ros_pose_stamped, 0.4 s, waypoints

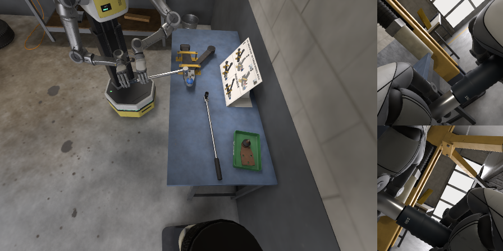R 533 -231 67, 66 -26 -70, 55 -47 69, 5, tips 17 40 134, 25 61 136, 6 61 135, -11 61 132. L 578 -133 74, 28 -5 -96, -80 54 -26, 7, tips 17 -39 134, 25 -62 136, 7 -62 136, -11 -62 131. Base. Camera 1390 -577 1025, -31 39 -87, 70 71 7
right_pose: {position: {x: 0.5329, y: -0.2313, z: 0.0668}, orientation: {x: 0.818, y: 0.427, z: 0.254, w: 0.292}}
right_gripper: {position: 0.0046}
right_thumb: {thumb_x: 0.0169, thumb_y: 0.0403, thumb_z: 0.1342}
right_index: {index_x: 0.0255, index_y: 0.0612, index_z: 0.1356}
right_middle: {middle_x: 0.0064, middle_y: 0.0611, middle_z: 0.1352}
right_ring: {ring_x: -0.0114, ring_y: 0.0615, ring_z: 0.1316}
left_pose: {position: {x: 0.5775, y: -0.1326, z: 0.0740}, orientation: {x: -0.470, y: 0.871, z: -0.087, w: 0.111}}
left_gripper: {position: 0.0068}
left_thumb: {thumb_x: 0.0167, thumb_y: -0.0391, thumb_z: 0.1341}
left_index: {index_x: 0.0247, index_y: -0.0622, index_z: 0.1357}
left_middle: {middle_x: 0.0066, middle_y: -0.0620, middle_z: 0.1356}
left_ring: {ring_x: -0.0115, ring_y: -0.0620, ring_z: 0.1310}
base: {forward: 0.0000, left: 0.0000, turn_left: 0.000}

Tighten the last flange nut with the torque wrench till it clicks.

right_pose: {position: {x: 0.5347, y: -0.2302, z: 0.0675}, orientation: {x: 0.817, y: 0.428, z: 0.253, w: 0.292}}
right_gripper: {position: 0.0000}
right_thumb: {thumb_x: 0.0200, thumb_y: 0.0569, thumb_z: 0.1289}
right_index: {index_x: 0.0227, index_y: 0.0485, index_z: 0.1308}
right_middle: {middle_x: 0.0069, middle_y: 0.0607, middle_z: 0.1355}
right_ring: {ring_x: -0.0114, ring_y: 0.0613, ring_z: 0.1316}
left_pose: {position: {x: 0.5781, y: -0.1326, z: 0.0735}, orientation: {x: -0.470, y: 0.871, z: -0.088, w: 0.111}}
left_gripper: {position: 0.0059}
left_thumb: {thumb_x: 0.0169, thumb_y: -0.0393, thumb_z: 0.1350}
left_index: {index_x: 0.0246, index_y: -0.0591, index_z: 0.1348}
base: {forward: 0.0015, left: -0.0068, turn_left: 0.008}
